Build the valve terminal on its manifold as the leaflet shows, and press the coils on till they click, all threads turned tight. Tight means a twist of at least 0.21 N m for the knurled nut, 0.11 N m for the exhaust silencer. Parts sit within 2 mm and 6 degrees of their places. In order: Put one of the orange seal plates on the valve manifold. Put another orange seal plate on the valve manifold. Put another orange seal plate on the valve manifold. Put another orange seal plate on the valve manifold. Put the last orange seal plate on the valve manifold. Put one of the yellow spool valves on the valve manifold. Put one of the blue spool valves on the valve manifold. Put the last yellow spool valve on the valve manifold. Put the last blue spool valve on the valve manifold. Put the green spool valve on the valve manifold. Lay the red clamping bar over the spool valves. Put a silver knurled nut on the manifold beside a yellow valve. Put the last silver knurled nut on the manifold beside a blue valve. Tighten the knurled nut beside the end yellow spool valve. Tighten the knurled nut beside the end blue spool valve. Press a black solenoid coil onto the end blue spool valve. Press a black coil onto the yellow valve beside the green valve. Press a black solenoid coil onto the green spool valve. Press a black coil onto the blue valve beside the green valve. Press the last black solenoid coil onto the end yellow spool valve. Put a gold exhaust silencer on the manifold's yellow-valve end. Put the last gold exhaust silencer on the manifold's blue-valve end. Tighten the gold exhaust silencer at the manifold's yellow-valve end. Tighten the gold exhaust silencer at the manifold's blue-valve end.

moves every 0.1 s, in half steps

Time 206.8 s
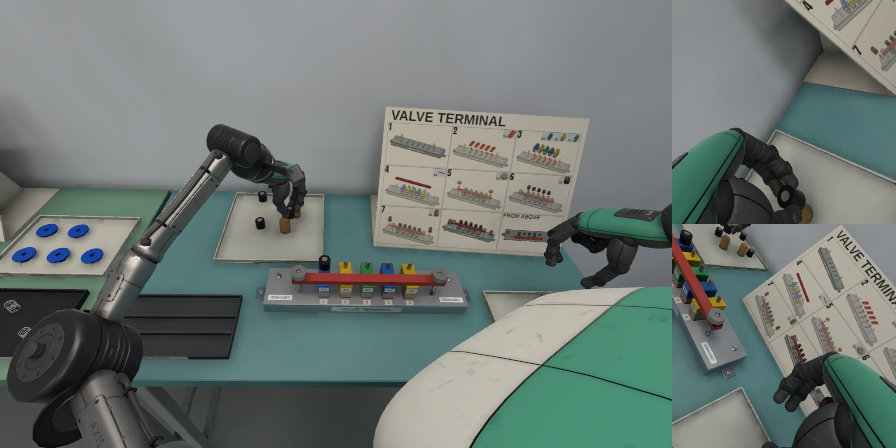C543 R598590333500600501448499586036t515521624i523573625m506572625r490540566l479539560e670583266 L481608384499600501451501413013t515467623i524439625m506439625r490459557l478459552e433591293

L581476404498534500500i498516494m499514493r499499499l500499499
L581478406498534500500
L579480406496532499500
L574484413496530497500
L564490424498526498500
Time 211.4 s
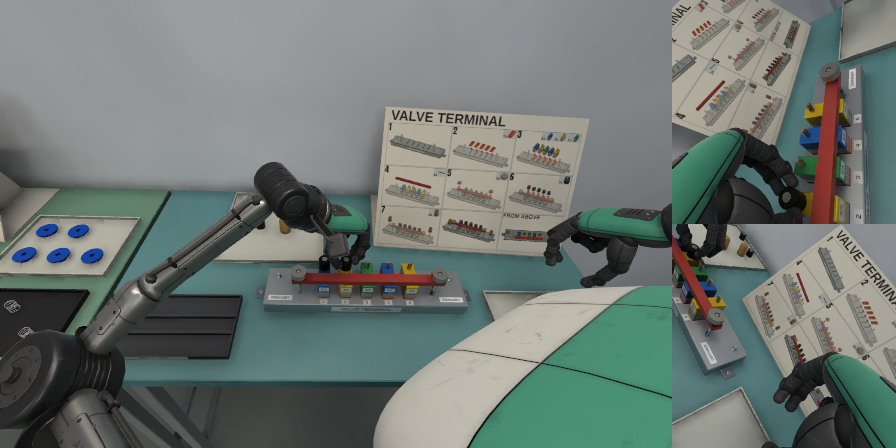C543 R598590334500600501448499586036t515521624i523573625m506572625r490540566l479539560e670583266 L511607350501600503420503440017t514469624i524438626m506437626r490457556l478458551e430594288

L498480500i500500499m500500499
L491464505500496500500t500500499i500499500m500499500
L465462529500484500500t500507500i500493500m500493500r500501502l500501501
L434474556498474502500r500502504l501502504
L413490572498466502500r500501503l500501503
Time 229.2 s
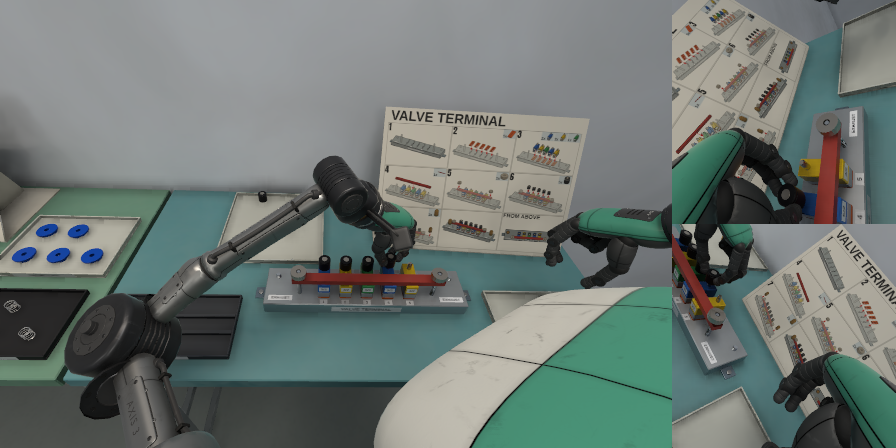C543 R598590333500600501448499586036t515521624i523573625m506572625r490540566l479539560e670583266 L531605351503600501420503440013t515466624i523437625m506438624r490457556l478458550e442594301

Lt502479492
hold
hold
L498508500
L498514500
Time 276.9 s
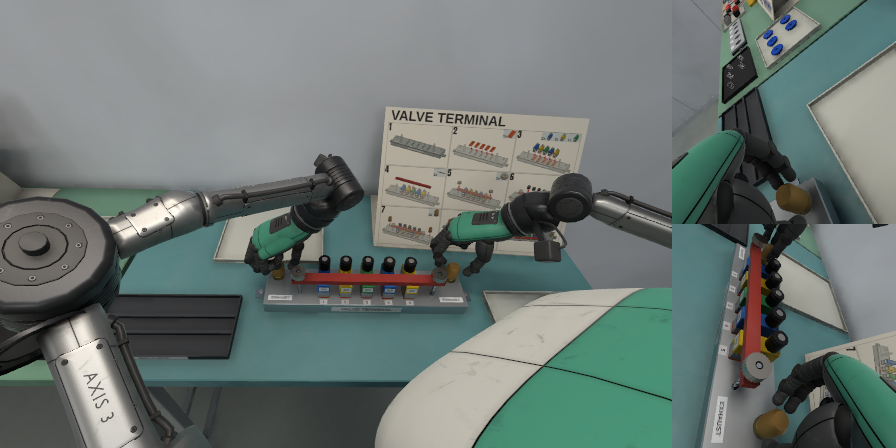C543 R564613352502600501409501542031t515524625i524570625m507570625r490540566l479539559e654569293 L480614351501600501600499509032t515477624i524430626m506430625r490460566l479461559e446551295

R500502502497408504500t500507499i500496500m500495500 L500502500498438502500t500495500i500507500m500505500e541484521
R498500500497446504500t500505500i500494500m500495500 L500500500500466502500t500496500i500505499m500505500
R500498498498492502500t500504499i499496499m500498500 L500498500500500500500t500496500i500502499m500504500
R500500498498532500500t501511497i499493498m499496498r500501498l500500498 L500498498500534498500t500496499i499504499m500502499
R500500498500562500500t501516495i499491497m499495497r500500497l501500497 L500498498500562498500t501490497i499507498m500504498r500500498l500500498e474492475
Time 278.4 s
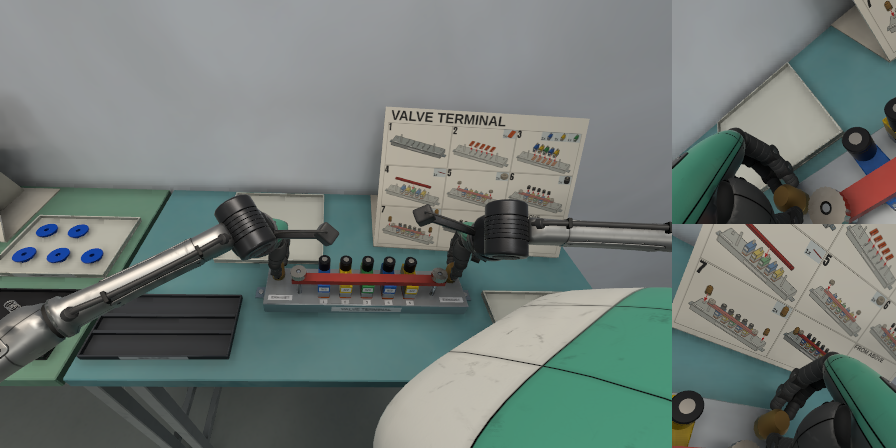C543 R564614352499600500543500590017t513530624i524563626m506563624r490541557l478541552e637551300 L480614350499600500493500400016t515469624i524438625m505437625r490459558l479459553e420571267

R498498502499610496500 L500498500499610496500
R498498502498608498500t506515496e403486534 L500498500499608496500t501484495i498509497r499499499l500499498
R498500502498608498500t506514496r500501499e405484524 L500498502501606496500m501507498
R498500502498610498500t506513496e403474510 L500498502500608498500t501485495m501506498
R498498502498612498500m500498500r500502499e411488511 L500498502500612498500r500499499
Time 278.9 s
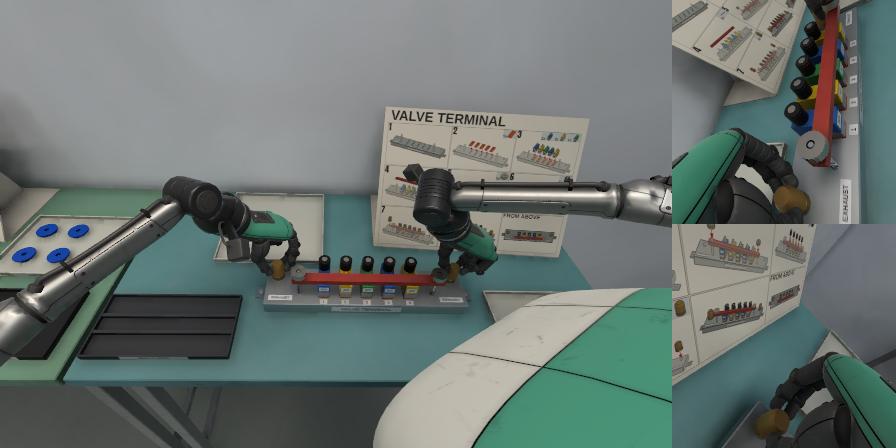C543 R564614352500600501599500515017t514531624i524563626m506563624r490542556l478541551e612545307 L479614350500600500414499449017t515470624i524439625m506437625r490458557l478459551e419574266

R497498504498604500500t506513497 L502498502500606498500t500486496i499508497
R497498504498588500500 L502498502500588498500r500499499
R500498502498560500500t506512497m500497499 L504498503500560498500m500505498
R500498502498528502500t506511497 L502496502500530500500e512492524
Rt506509498i498492498m500498499 L502496500i498507498
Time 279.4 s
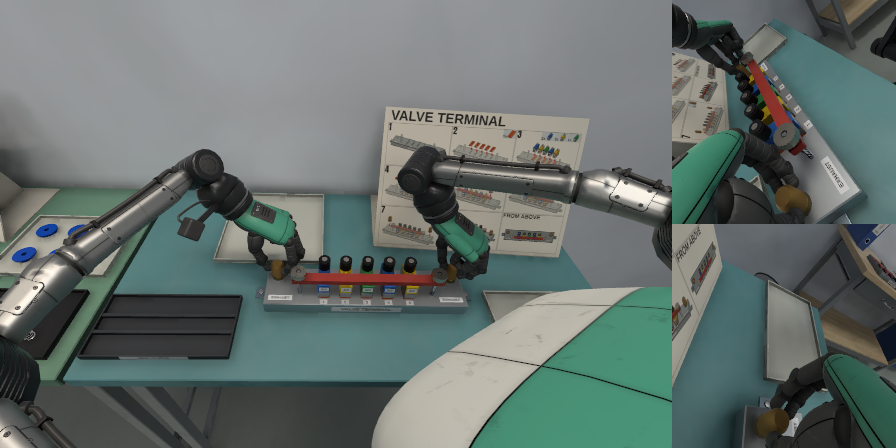C543 R563614352500600501592500461018t514531624i524564626m506563625r490543556l478541551e603548310 L479614351501600500400501502017t516470624i524439625m506437625r490457556l478458551e424572278

Rt505508498i498493498
Rt505507498
Rt502504499i500496499m500499500 Lt500493498i499504499m500502499
Rt500501500i501500500m500500501 Lt501500500i501500500m500501500
Rt500499500i500501500m500501500 Lt500501500i500499500m500499500
Rt500499500i500502500m500502500 Lt500501500i500498500m500498500
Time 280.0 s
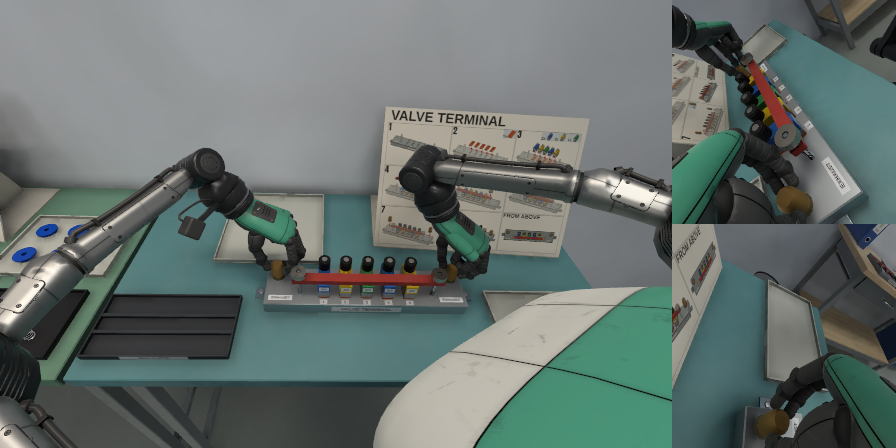C543 R564613352500600501592500461021t514529625i524566626m506565626r490543556l478541551e603548310 L480614351501600500400501502021t517473625i525437626m506437625r490457556l478458551e424572279

Rt501498500i500502500m500502500 Lt499501500i500497500m500497500
Rt501498500i500503500m500503500 Lt499502500i500497500m500496500
Rt501494500i500506500m500507500r500498503l500499502 Lt499505500i500493500m500494500r500500503l500500502
Ri500504499m500506499r500499503l501498505 Lt499505499r500501504l500501503
Rm500503500r500498507l500499504 Lt499503500r500502507l501502506
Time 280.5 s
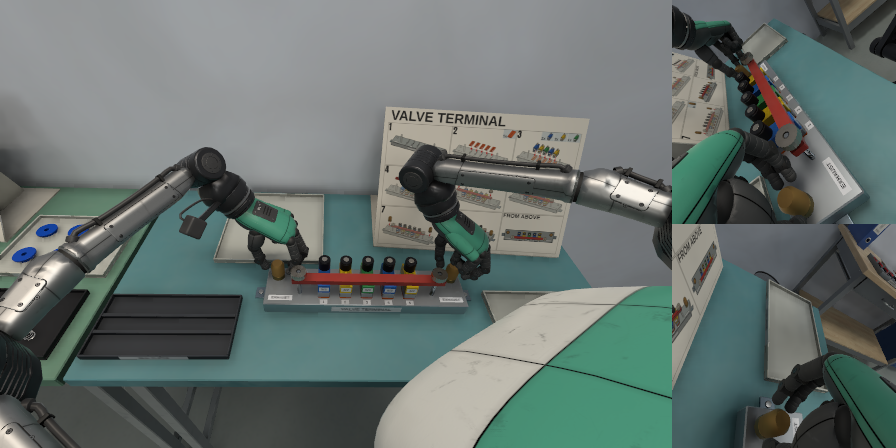C543 R564613352500600500592500461032t515524625i524571626m506571625r490542558l478540553e603548310 L480614351500600500400500502031t516477624i524431626m506430625r490458558l478459552e425572279

Rr500500504 Lt499500500l500501503
Rm500499500r500499502l500500502 Lr500500504
Rr500500502 Lt500499500i499500500r500500502l500500502
R500500498500486500500 L500500500500486500500r500500502
R500498498500460500500r500500502l500500502e508484489 L500498500500460500500
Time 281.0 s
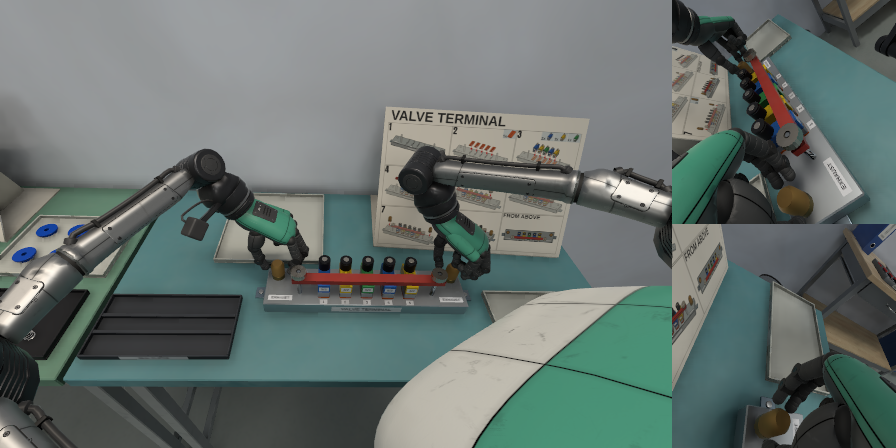C543 R563614352500600500595500468033t515523625i524571625m506571625r490541563l478540557e603548310 L480614351500600500400500495033t515477624i524429626m506429625r490459564l478460557e424572278

R500496498500430500500r500500502 L498496498500430500500r500500502l500500502e477506445
R500494498502406500500 L499496496500404502500r500501501
R501492496502392500500l501500501 L501494496502392502500
R503494496502392500500r500499501e566476469 L502494498502390500500
R502496498500394502500 L502494500502392500500l501501501
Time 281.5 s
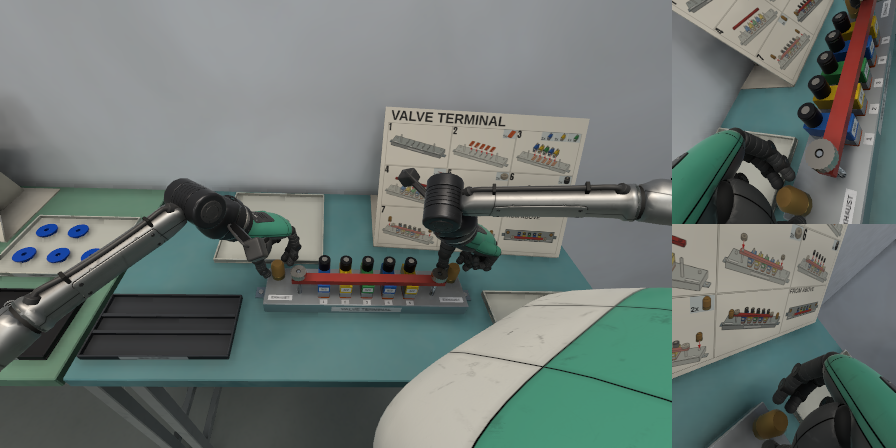C543 R563613352500600500590500543033t515523625i524571625m506571625r490541565l479540559e614542304 L479613350500600499432500426033t515477624i523429626m506429625r490460566l478460559e418575264

R500498500500394502500l500499501 L502496500500394502500
R500498500500394502500e593510465 L502498500500394502500e508476515
R502498498502390502500 L502498500502388502500
R502498498502384502500e607540457 L500498500501382504500
R504500499502384502500 L500498502501382504500
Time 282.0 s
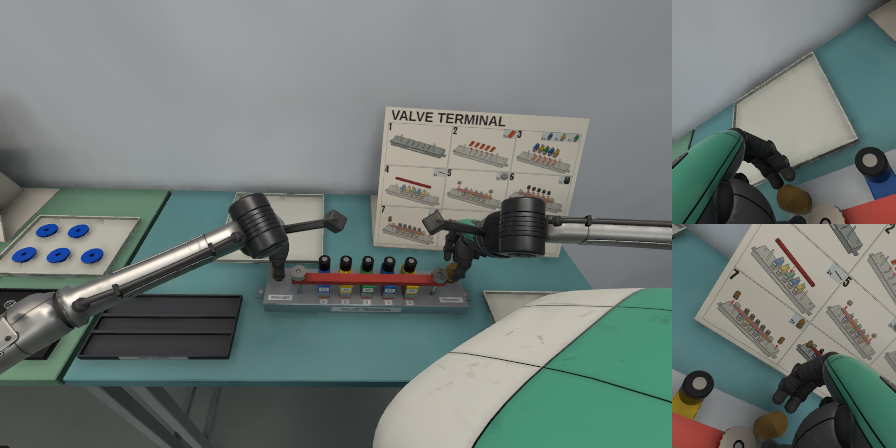C543 R563612351501600499513501599033t515523625i524571625m506571625r490540566l478539560e638546295 L480613350502600500523499403033t515477624i523429626m506429625r490460566l479461560e421568269

R504502501500388502500e584558461 L499498504499384504500e560434587
R504504503500394502500 L500500502499392504500
R501502504499400504500 L500502500499398504500
R502502502499406504500 L502504500497404504500e567470570
R504502503499404504500e515568517 L502504500497402504500e571466561
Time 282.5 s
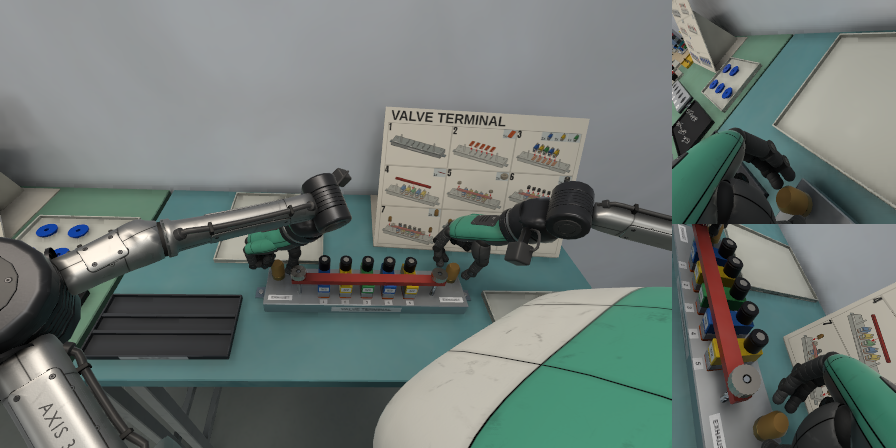C543 R564613352502600500422501563033t515523625i524571625m506571625r490540566l478539560e653560290 L480614351501600501595499470032t515477624i523429626m506429625r490460566l479461560e436557289

R504502503500402502500t500501500e502586535 L502502500497400504500i500501500e571466551
R504506503497408504500t500506500i500496500m500495500 L502502500498408502500t500495500i500506500m500504500e566472542
R500504502497420504500 L500500500498422502500e554474527
R498500500500446502500t500505500i500496500m500495500 L498498500500446502500i500506500m500504500
R498500498500476500500t500505500i500495500m500495500 Lt500496500i500504500m500505500
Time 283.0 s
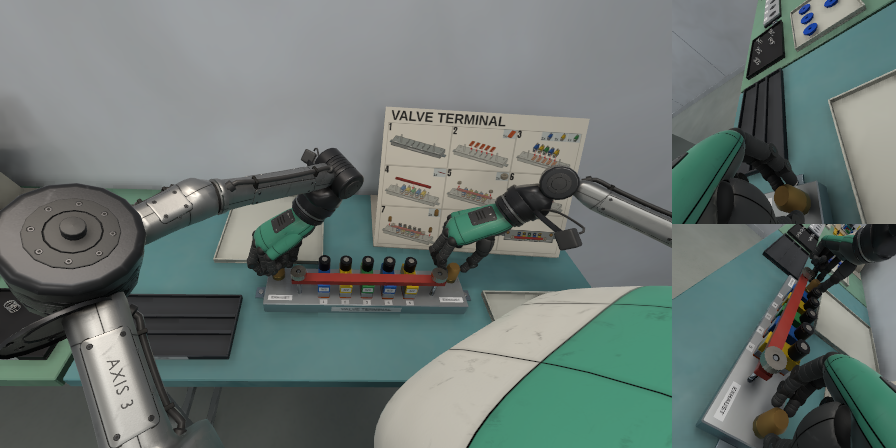C543 R564614352500600501400500502023t515529625i524567625m506566625r490540566l478539560e650573298 L480614351500600500593500536023t515472624i523436626m506433625r490460566l479461560e451550298

R500500498498510500500m500496500 L500500498500510500500t500496500i500503500
R500500498498542500500t499500500i500495500 L502500498500542498500t500500499m500499500e485492483
R500500498500570500500t500506498i499499499m500499499l501500499 L500500498500570498500t500494498i500504498m500502498r500499499l500500499
R500500498500590500500t502513496i499496499m500495498r500500497l501501498 L500500498500590498500t501488496i499508497m500505497r500500497l500500497
R500500498500598500500t503517495i498495498m500493497l501500497 L500500498500598500500t501482495i499510497m499508497l501500497
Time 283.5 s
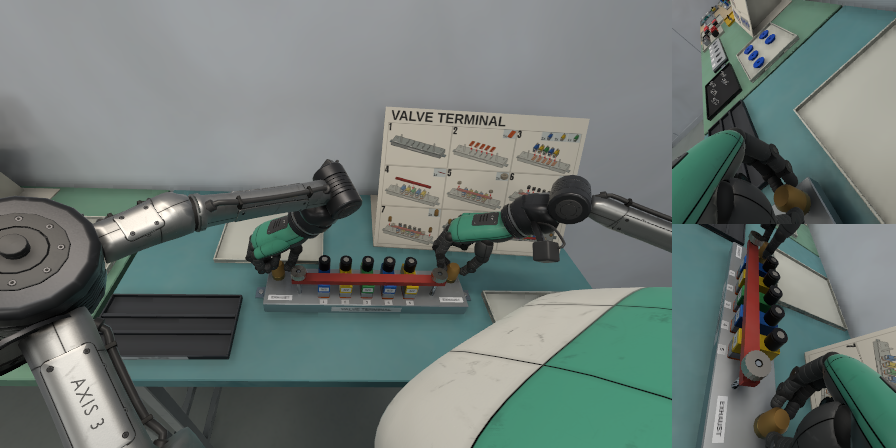C543 R564614352501600500410501544018t514531624i524565625m506563625r490540565l479539559e654571293 L480614351501600500600499493019t516470624i524437625m506435624r490460565l479461559e445549293

R498498498500600500500t503517495i499492498m500492497r500500497l501500497 L500498498500600500500t501482495r500500497
R498498498500598498500t503518494i498491497r500500497l501500497 L500500498500598498500i498510497r500500497l501499497e427540441
R496500499500604498500i499490497m500491497r500500497 L498500498500604498500m500508498e420566434
R496500499500610498500r500500497l500500498e445450535 L498500498500610498500r500500497
R496498499500616498500i499492498m499492497r500500497l500500498 L498500498500614498500r500500497l500500498
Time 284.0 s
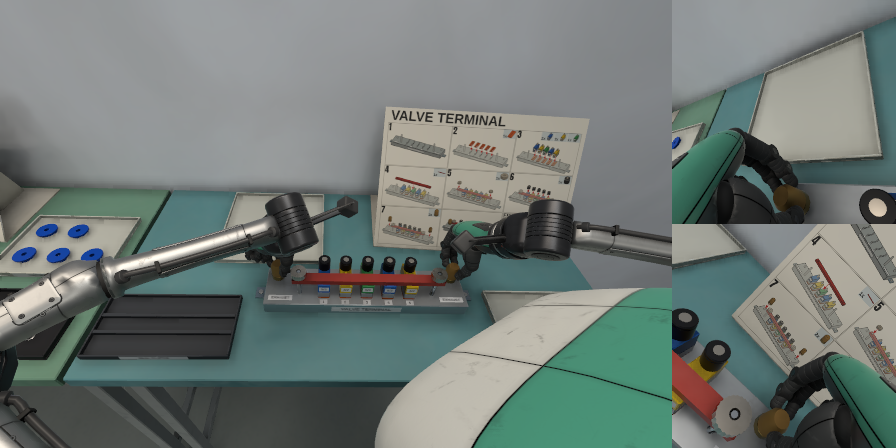C543 R564614351500600500490500599016t514532624i524564625m507562625r490540560l479539554e649561295 L480614351500600499547499411017t516469624i524438625m506436625r490460560l479460554e427561277

R496498501498618498500t504517495l500500498e408448553 L498500500500616498500
R498498502498616498500t505516495i498493498m499493497r500501497l500501498 L498500500500616498500t499484495r500499497l500500498
R498498502499610496500t505516495 L498500500500612498500
R498500502499606496500t505514496i499495499m500495498l500501499e402476538 L498500502501608496500
R498500502498604498500r499501499l500501499e398454517 L498500502501604496500t499485495i499509497m500507497r499499499l500499499
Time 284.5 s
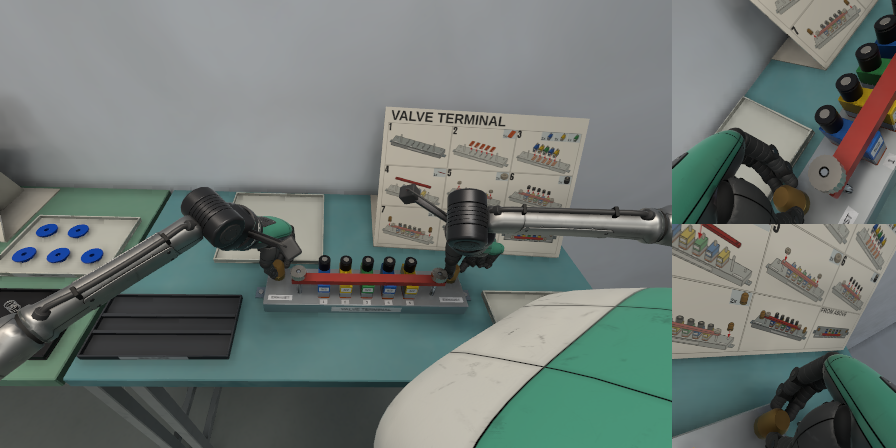C543 R564614352499600500577500563017t514531624i524564625m505562625r490541557l479540552e626552307 L480614350499600499451499413017t516469624i524438625m506437625r490459557l479460552e418574263

R498498502498604498500t505513496m501496498e396448505 L498498502501602496500
R498498502498608498500r500501499l500501499e397456499 L499498504501606496500
R497498504498612498500t504512497r500502499e414484506 L499498504501612496500t499485495i498508497m500506497r500498499l500499499
R497498504498602500500 L501498504501602496500
R499498504498584500500 L501498504499584496500
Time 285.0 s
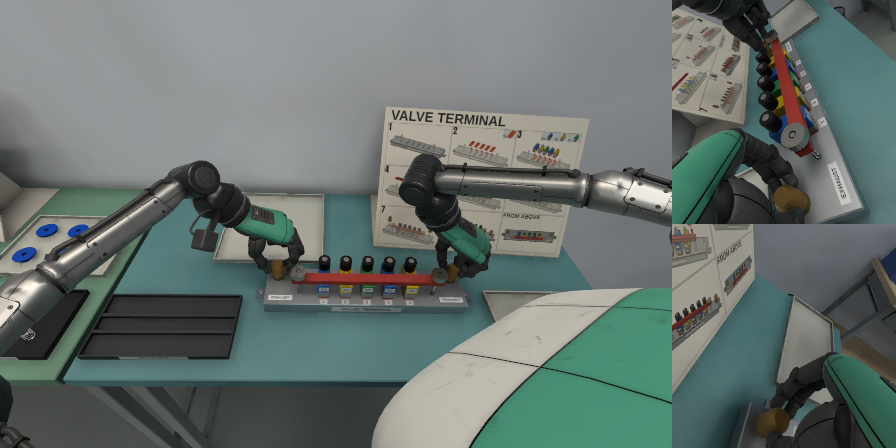C543 R563614352500600501599500484017t514531624i524564625m506563625r490543556l478542551e605546309 L479615350500600500402500478017t516469624i524438625m506437624r490457556l478458551e422572273

R500498502498552500500 L501496504498554498500t499483494i498509497m500506498
R500498502498522500500
hold
Rt506511497
Rt505510497i499495498m499495498 Lt498485495i499509497
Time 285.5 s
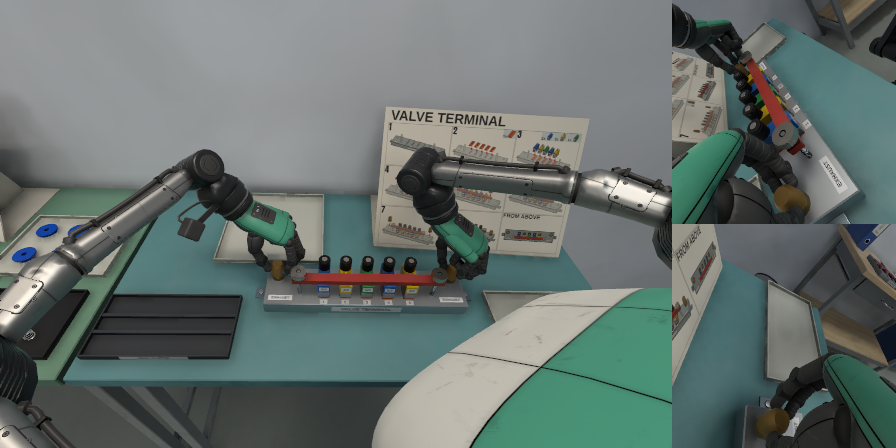C543 R563614352501600501592499461017t514531624i524564625m506563625r490543556l478542551e603548310 L479615350500600500400500501017t516469624i524438625m506436624r490457556l478458551e424571278

Rt502504499i499498499m500498499 Lt499493498i499504499m500503499
Rt499500500i500501500m500501500 Lt500501500i500499500m500499500
Rt500499500
Rt500498500i500502500m500502500 L504498503t500501500i500498500m500498500
R500498500498500502500t501498500i500502500m500502500 Lt499501500i500498500m500497500
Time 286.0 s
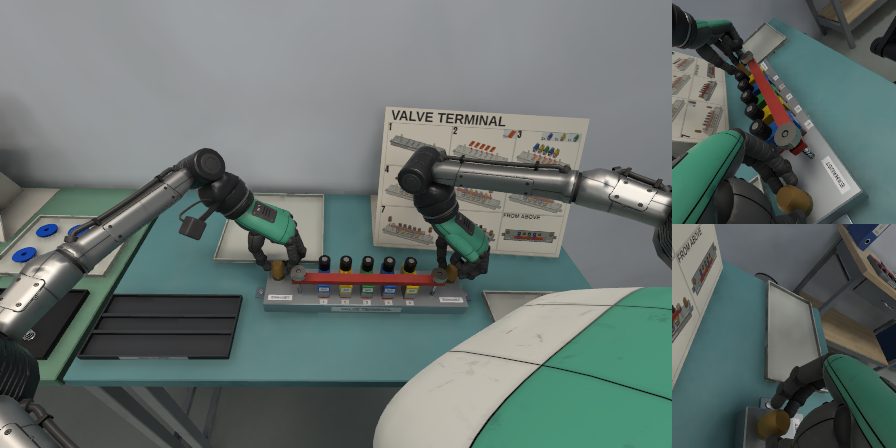C543 R564614352501600501592499461021t513529625i524566625m506565625r490543556l478542551e603548310 L479614351500600500400500501021t517472624i524436625m506435624r490457556l478458551e425571279

Rt501497500i500504500m500504500 Lt499503500i500496500m500496500
Rt501494500i500505500m500506500r500498504l500499504 Lt498505500i500494500m500496501r500502504l500501504
Ri500503500m500504500r500499504l500499503 Lt498505500m500497501r500501504l500501503
Rr500498507l501498506 Lt499503500m501498501r500502507l501502506
Rl500499503 Ll500500503
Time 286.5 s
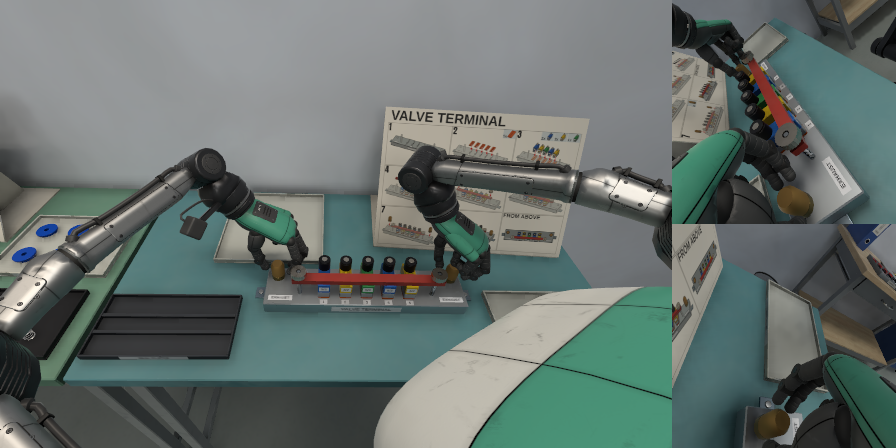C543 R564614352500600500592500461033t514523624i524571625m506571625r490541561l478540556e603548310 L480614351500600500400500501032t515478624i524430625m506430625r490459561l478460555e425571279

R498500498500482500500r500500504l500500503e501488492 L498498500500482500500r500500504l500500503
R500498498500454500500r500500502l500500502 L498498498500456500500m500499500r500500502l500500502
R500494498502424500500r500500502 L497496495502424502500r500500502
R500494498502402502500e547472475 L499494496502400502500
R500494498502392502500r500500502l501500501 L502494498500390502500r500500502l501500501
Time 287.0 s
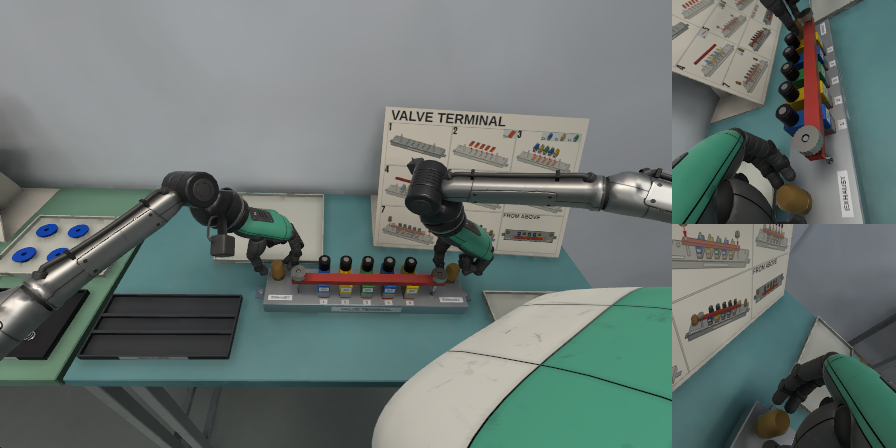C543 R563613352500600500598500519033t514523624i524571625m506571625r490541565l478539558e608543307 L479614351500600500416500446033t515478624i524430625m506429626r490459565l478460558e420574268

R502494498500392500500e568478469 L502494498500392500500
R502496498500394500500 L502496500502394500500
R502498498502394500500 L502498500502394502500l500501501
R500500498502394502500t500499500e595512463 L502498500502392502500
R502498498500388502500 L500496500500386502500e521456544
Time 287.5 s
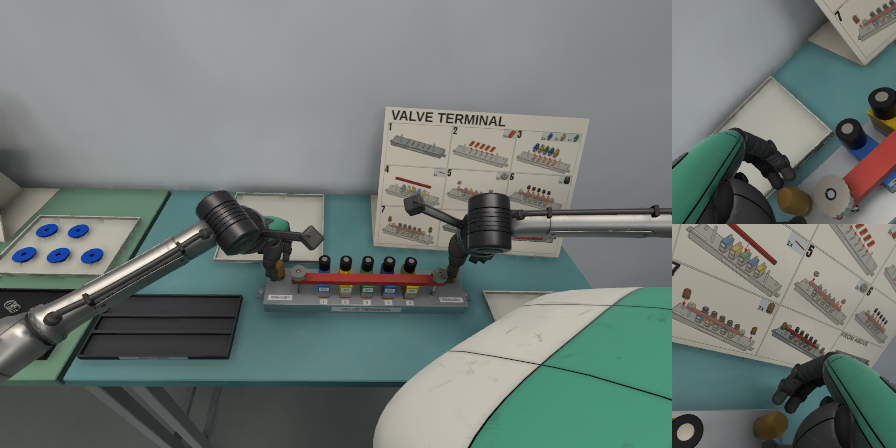C543 R563613352501600500540500592033t515523624i524571625m506571625r490541566l479540559e628542299 L480613351501600500496500400033t515478624i524430625m506429626r490459566l479461560e418574264

R502498498500384502500 L500498500499380504500
R504500501502384502500 L500498502499382504500
R504504501499388504500e583562465 L502502502499386504500e562440588
R504502503499396504500 L500502502499394504500
R502502502499402504500 L500500500499400504500t501500500
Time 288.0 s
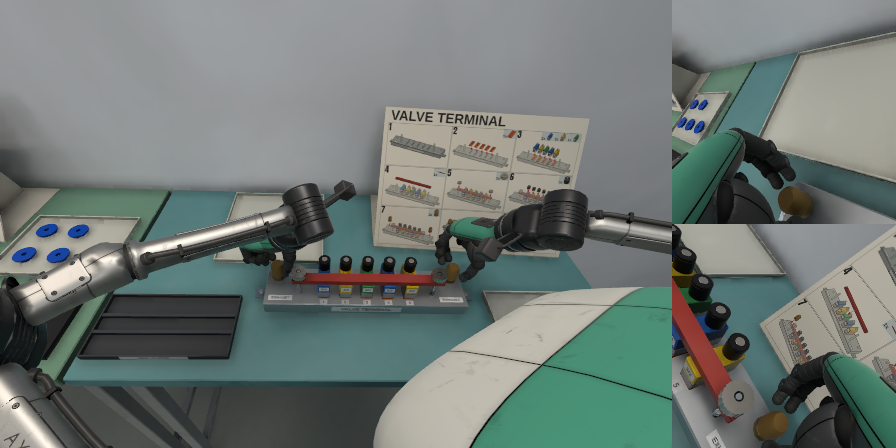C543 R563613351501600500445501583033t515523624i524571625m506571625r490541566l479540559e650555290 L479613351502600501582499443031t514476624i524430625m506429626r490459566l479461560e430560282

R502502502500406502500 L502502498497404504500t502501501e568470568
R504504503500404502500e512574522 L502504500497402504500e573462559
R504504503499402504500t500502500i500498500m500498500e500588536 L500502500497400504500t500499500i500502500m500502500e577458550
R504506503497410504500t500505500i500495500m500495500 L500500500497410504500t500494500i500505500m500506500e563470537
R500504502497424504500t500505500 L500500500498424502500t500494500e552476527
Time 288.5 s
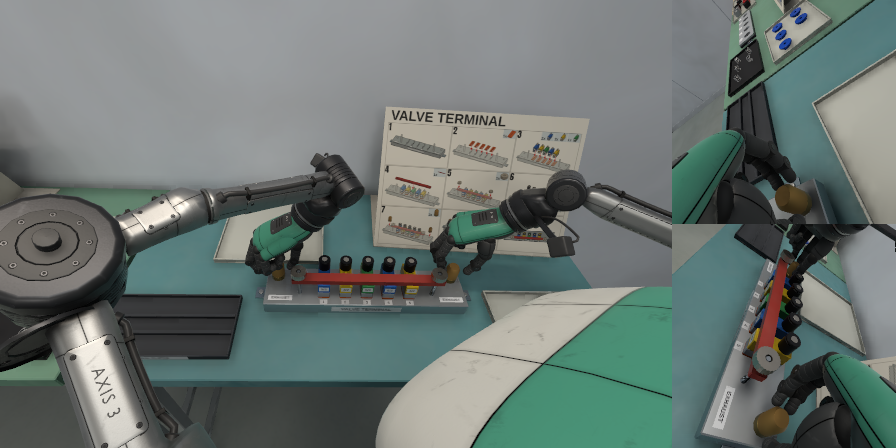C543 R564614352501600501401501516027t515525624i524568625m506568625r490541566l479540559e653572295 L480614351500600500597500522026t515474625i524433625m506433626r490459566l479461560e447552296

R498500500498452502500t500505500i500495500m500495500 L498500500500452500500t500495500i500505500m500506500
Rt500505500i500499500m500495500 L498498498500482500500t500499500i500501500m500501500
R500500498500518500500t500502500i500499500m500499500 L500500498500518500500t500494498i499503499m500504498r500500499l500500499e497494493
R500500498500548500500t500504499i499497499m500499499r500500499 L502500498500548500500t501489497i499504499m500505498r500500497l501500497
R500500498500572500500t501509497i499494498m500497498r500500497l500500498 L500500498500574500500t501491497m500504498
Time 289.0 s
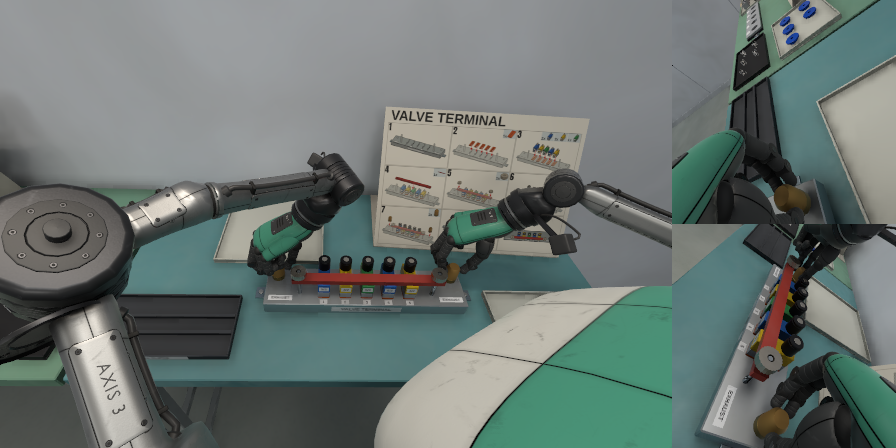C543 R564614352500600500401500517021t515529624i524566626m506564625r490541566l479540559e652572296 L480615351500600500598500522019t516470624i523436625m506436625r490459565l479461559e450549296

R500500498500588498500t502513496i499492498m500494497 L498498498500588498500t500491498m500505498r500500497
R498500498500596498500t502514495m500493497r500500497l501500497 L498498498500596498500t499490497i500505499m500506498r500500497l501499497
R498498498500598500500t502515495i498491497m500492497r500500497 L498500498500596500500t499487496i499505498
R498498498500598500500t503516494r500500497l501501498 L500500498500598500500t499485495i499506498m500507497r500500497e426550445
R498500500500604500500t503516495r500500497l500500498 L500500498500604498500t499483495i499507498r500500497l500500498
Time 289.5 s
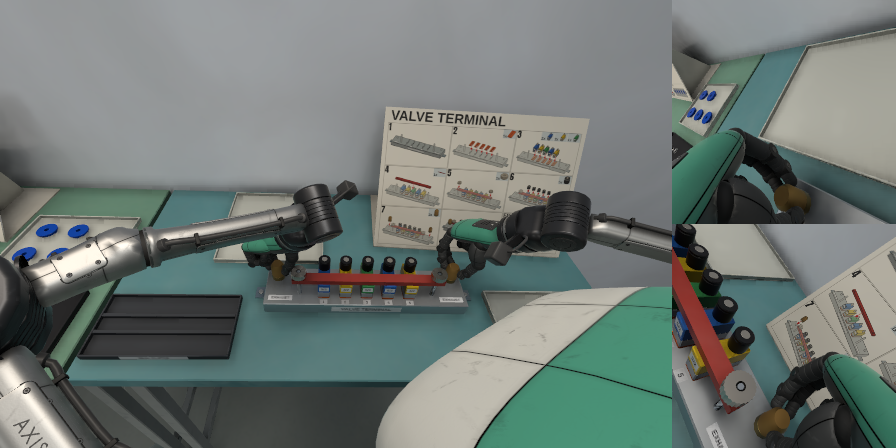C543 R564614352500600500446500584017t514531623i524564625m507563624r490541562l479540556e654565292 L480615351500600500581500442017t516469624i523437625m506436625r490459561l479460555e434554284

R496498499500612498500r500500497l500500498e443448537 L498500498501610496500t500483495m499508497l500500498e420586422
R498498500498618498500 L498498498500616498500r500499497l500500498
R498498502498622498500i499492498r500501497l500501498e403450555 L498500500500620498500m499509497l500499498
R498498502500618498500 L498500500500618498500
R498498502501612496500e395470547 L498498500501610496500r499499498
